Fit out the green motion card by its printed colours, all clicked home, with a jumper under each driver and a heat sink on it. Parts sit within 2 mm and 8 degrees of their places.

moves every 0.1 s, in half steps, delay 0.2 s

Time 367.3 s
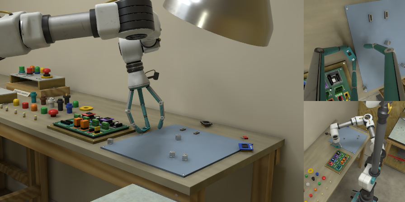C513 R501601591523597489508487401062t500466699i536521700m469517700e489504514

R497476499
R497472499
R497472499
R498480501
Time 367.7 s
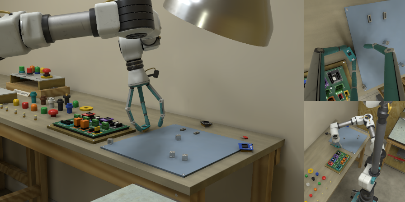C513 R501598591523597489508487401062t500465699i536521700m468517700e489503513

R498486501
hold
hold
hold
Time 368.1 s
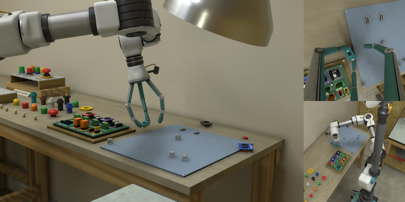C513 R501596591523597489508487401062t500465699i536521700m468517700e489502513

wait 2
R496488499
R496474499
R492450501502504499500
R481434500503512501500
R456436503505528502500e494476502
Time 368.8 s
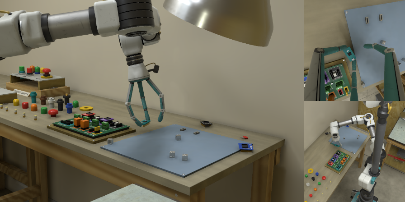C513 R501593591523597489508487401062t500465699i536521700m468517700e488501512

R431452503506546506500e495478510
R401472508509568507500
R382486508510584509500
R369496508508594510500
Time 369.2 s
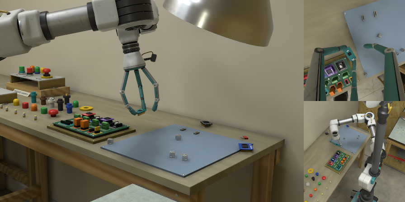C513 R492584591519597489488491401062t500465699i536521700m468517700e487497513

R365498509504596511500e499496532
R364498510501598510500
R363498508499598509500
R363498508496598508500
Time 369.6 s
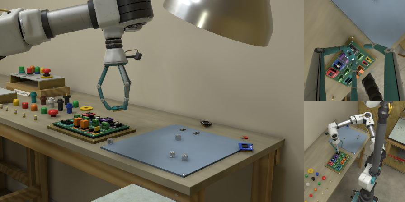C513 R469583593506599486437493422062t500465699i536521700m468517700e487496520

R367498507492598507500
R371498507490594508500e492494543
R381502506487586507500
R400514506489572506500
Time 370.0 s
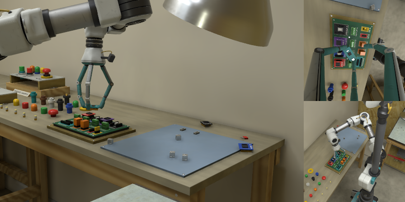C513 R444583595493598484405488472062t500465699i536521700m468517700e486495529

R423528504491554503500
R452542502493534505500
R473546501497520503500
R489538500
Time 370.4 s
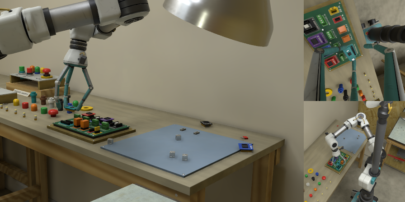C513 R427586596483597483402485513062t500465699i536521700m468517700e485496536

R496524499
hold
R498502501
hold
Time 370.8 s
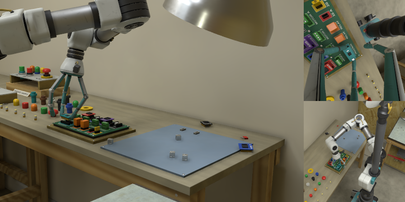C513 R424593596481597483403484519062t500465699i536521700m468517700e485499537

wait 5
R497500499
R497502499
R497504499
R496504499
hold
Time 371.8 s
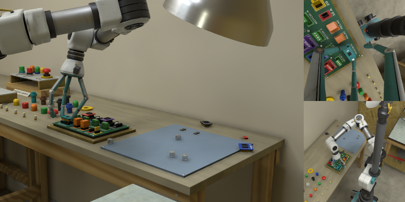C513 R425593596481597483403484519062t500465699i536521700m468517700e485499537

R496502499
hold
hold
hold
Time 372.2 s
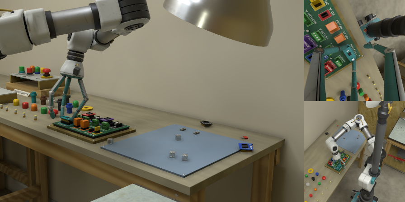C513 R424594596481597483403484519062t500465699i536521700m468517700e485499537

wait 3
Rt500501500m502500500
Rt500501500m500500501
Rt500499500i501501500m499500500
Rt500498500i502501500m498500500
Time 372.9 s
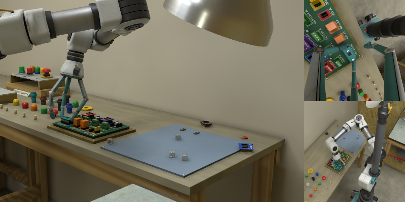C513 R424594596481597483403484519063t500465699i536521700m468518700e485499537

R498496501t500497500i503502500
R498492501t500497500i503502500m497501500
R498486501t500496500i502501500m497502500
R497482499i499499500m497502499
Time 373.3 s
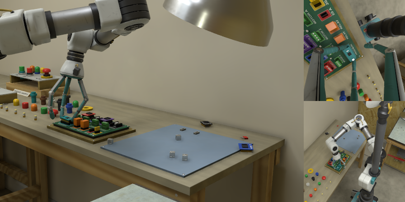C513 R424594596481597483403484519068t500462699i539523700m466518700e485499537

R497484499501496497500t500498500i498498500m499502499
R498488501503490497500t500499500i497498500
R499490504511478494500
R500492506518464491500
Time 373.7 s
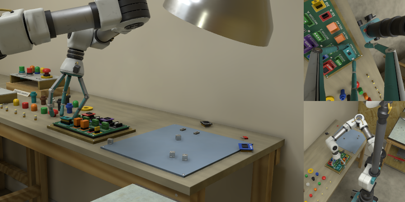C513 R425592596481597483403485518072t500459699i538522700m463521700e485498537

R500492506525452487500e498480488
R500492506524448483500
R500494506522452484500
R500496506516460486500
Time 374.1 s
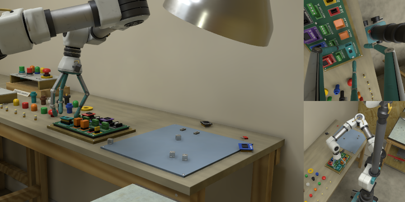C513 R426591597490599491401490494071t500459699i537521700m464521699e484495536

R501496504511472490500
R499496503506484494500
hold
hold
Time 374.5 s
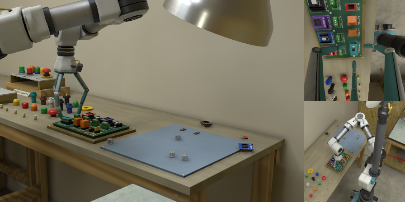C513 R427590599499600499404499471071t500459699i537521700m464521699e484493536

hold
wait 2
Rt500505500i495497500m505497500
Rt500511500i490494500m510495500
Rt500512500i490494500m510494500
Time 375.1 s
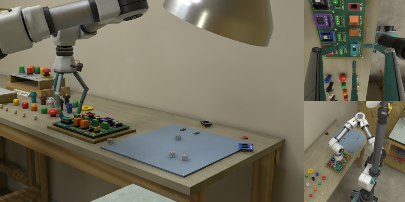C513 R427590599500600500405500469069t500460699i536521700m465520699e484493536

Rt500512500i489494500m510494500
Rt500512500i489494500m510494500
Rt500512500i489494500m511494500
Rt500511500i489494500m511494500
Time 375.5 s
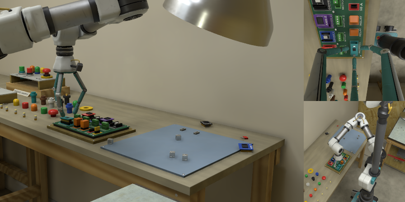C513 R427590599500600500405500469036t500477699i521512700m478512700e484493536

Rt500505499i492495498m507496498
Rt500520493i475485489m525486489
Rt500502499i497498499m503498499
Rt500512496i485492494m515491494
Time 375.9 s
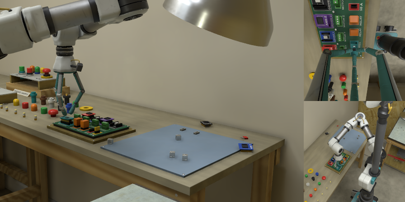C513 R427590599500600500405500469001t500492697i505503696m494503696e484493536

Rt500494503i506504504m494504504
Ri506504503m494504503
Rt500495502
hold
hold
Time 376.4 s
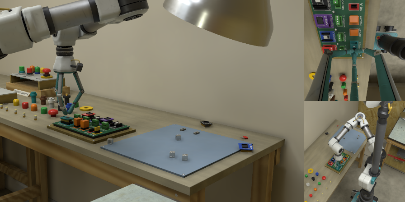C513 R427590599500600500405500469010t500488699i509505699m490505699e484493536

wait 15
R498500501
R498504501
R497508499
R497512499
R497516499
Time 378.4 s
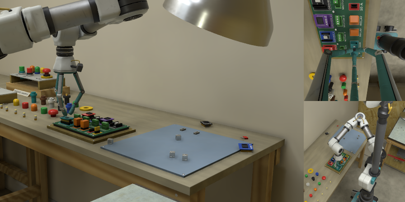C513 R427591599500600500405500469011t500488699i510506699m489506699e484493536

R498518501
R498518501
R497518499
R497520499
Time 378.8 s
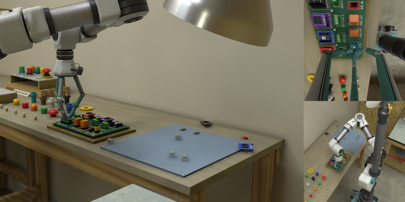C513 R427594599500600500405500469011t500488699i511506699m490506699e484495537

R498522501t500499501
R498522501i501502501m498501502
Rt500503499i496499499m503498499
R497516499t500508497i489494496m510494496
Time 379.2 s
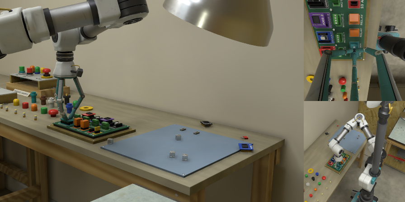C513 R427595599500600500405500469010t500489699i510505699m491506699e484496537

Rt500511496i485492494m514492494
Rt500514495i481489492m515491493
Rm514492493
Rt500514495i480489492m515491493
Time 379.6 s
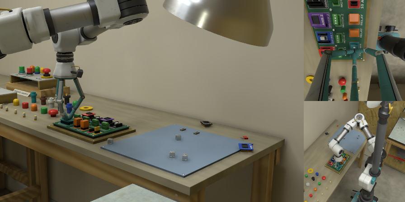C513 R427596599500600500405500469002t500492697i508505697m496502696e484496538

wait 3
R497508499
R497504499
R497496499
R496484499t500513496i481489493m514492494
R496466499e499484485
R496442499t500509497i487492495m508495496e498470477
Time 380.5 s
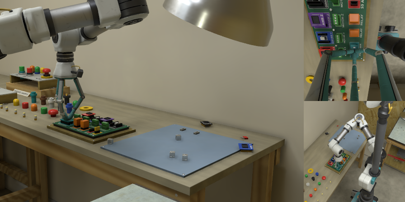C513 R427595599500600500405500469002t500492698i508505698m496502697e484496537

R497428499t500494502i506502502m491505504e495464474
R497440499
R498460501
hold
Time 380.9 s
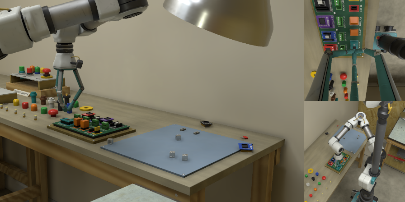C513 R427585599500600500405500469007t500489699i509505699m492504699e483490534

hold
hold
R497498499
R497496499
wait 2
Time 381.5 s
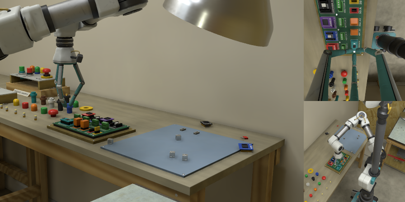C513 R427583599500600500405500469011t500488699i511506699m489506700e483489534

hold
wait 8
B499497502
R498498501 B497488509
B495474518
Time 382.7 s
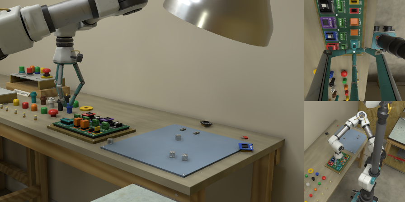C513 R427582599500600500405500469011t500488699i511506699m489506700e483489534

B492461526
R507500491 B490450533
B488443539
B488440542
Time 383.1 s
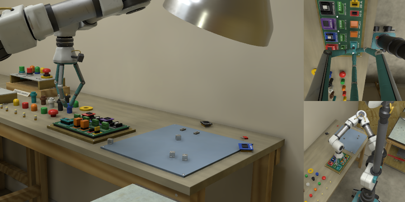C513 R430582594501600500407500464011t500488699i511506699m489506700e493489530

B488440542
B489443540
B489449536
B491458530
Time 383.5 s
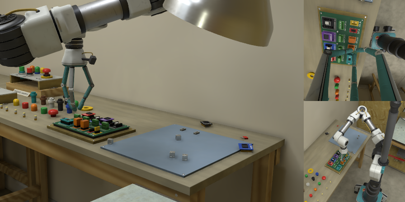C513 R440583582500600500412500452011t500488699i511506699m489506700e509489527

B493469522
B496482513
hold
hold
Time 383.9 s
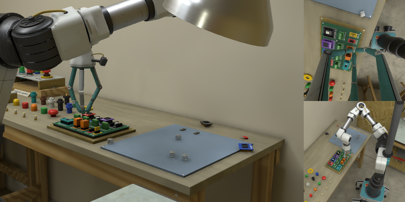C513 R447583575500600500416500445011t500488699i511506699m489506700e517489529

hold
hold
hold
hold
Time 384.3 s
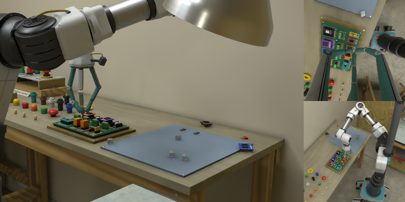C513 R445582576500600500416500445011t500488699i511506699m489506700e517489529

hold
hold
hold
hold
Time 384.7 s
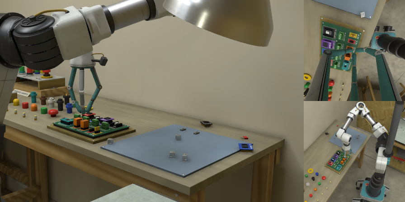C513 R447583575500600500416500445011t500488699i511506699m489506700e518489527

Rt500492501i481489491m493504500
R497498499i476486489
Rt500495500i477487487
Ri478488485
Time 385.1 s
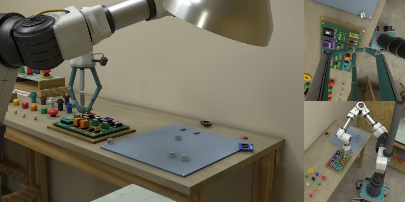C513 R446583575500600500416500445010t500483700i499499694m486508700e518489528

Ri482490485
Ri487492486
Ri492496489
Ri495497490
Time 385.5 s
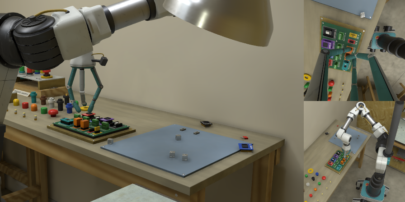C513 R446583575500600500416500445035t500480700i472484675m483510700e518489527

Ri496498490
Ri497498491
Ri498498491
Ri498499491
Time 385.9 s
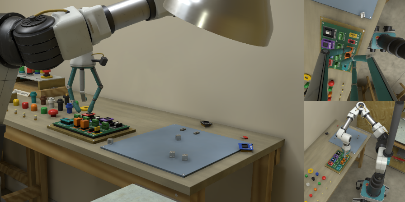C513 R446583575500600500416500445041t500480700i465480661m482510700e518489527

Ri498499491
Ri499500497
R504498499500502500500i500500497
R517500500500506500500i500500497
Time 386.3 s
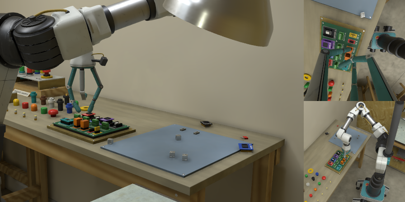C513 R446583575500600500416500445043t500480700i462478650m482510700e518489527

R547504500500516500500
R581506501500526500500i500500497
R617510501500538500500i500500497
R641512503500546500500i500500497e546532395
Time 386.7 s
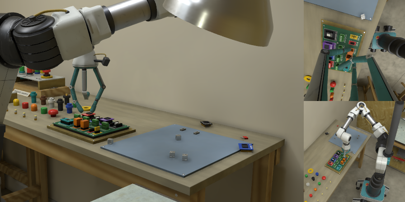C513 R452583576500600500413500450043t500480700i462478647m482510700e521491521

R656514504499550498500i499500497e539530395
R661514505499552498500i499500497e531530402
R663514504499552498500i500500497e524532413
R663514504501552497500i500500497
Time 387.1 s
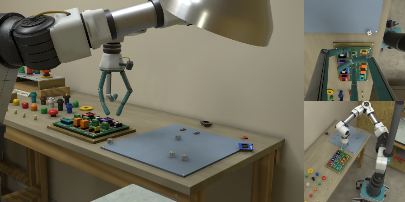C513 R477586576499600500403499476043t500480700i461478642m482510700e528496503

R663514504501552497500i500500497
R661514505499552498500i500500497
R663514504499552498500i500500497
R663512504499552498500i500500497e503516484
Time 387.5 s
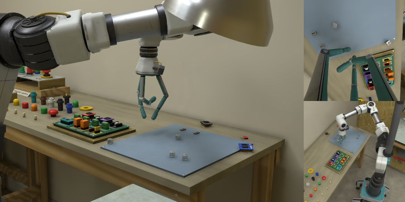C513 R507589577499600500400499508043t500480700i461478638m482510700e531502491

R663512504501552497500i500500497e502510495
R661512505501552496500i500500497
R661514505501552496500i500500497
R661514505501552497500i500500497
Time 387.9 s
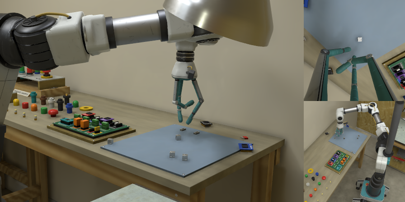C513 R537591578499600500408499540043t500480700i461478634m482510700e532504490

R654512505501550497500i500500497
R641510503501546497500i500500497
R616506504501538497500i500500497
R588504503501528496500i500500497
